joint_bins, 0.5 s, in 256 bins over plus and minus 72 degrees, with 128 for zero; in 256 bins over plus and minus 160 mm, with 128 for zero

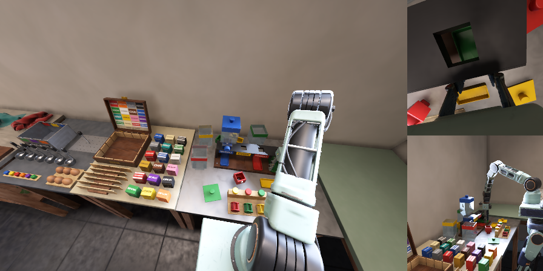R joints 14 63 -19 90 32 32 -51, 500 -248 47, 0 0 -100, 1 -100 0, 55. Torso joints 437. Base. Camera -1 147 832, 67 10 -74, 15 -99 0

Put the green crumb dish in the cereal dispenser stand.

128 128 128 128 128 128 128 122 128 128 128 128
